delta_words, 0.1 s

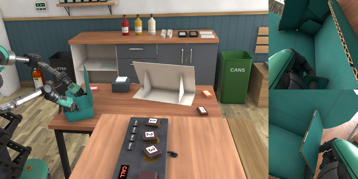R -433 738 1290, -5 97 23, 98 0 20, 72, tips 15 -12 123, 10 106 122, 6 44 75, -10 40 67, -21 39 60. L -405 782 1505, 48 87 8, -50 20 84, 0, tips 16 -34 107, 19 -50 108, 6 -46 61, -10 -43 56, -22 -42 51. Base. Camera 814, -2 43 90, 100 5 0

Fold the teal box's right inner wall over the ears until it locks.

R left 16 down 13 away 14 tipnear 1 ccw 1 tipleft 9 close 12t500500500i517492504m500500500r500500500l500500500 L left 5 down 26 near 6 cw 1 tipleft 1t504486490i505519484m500501502r500500500l501500500 B500500500
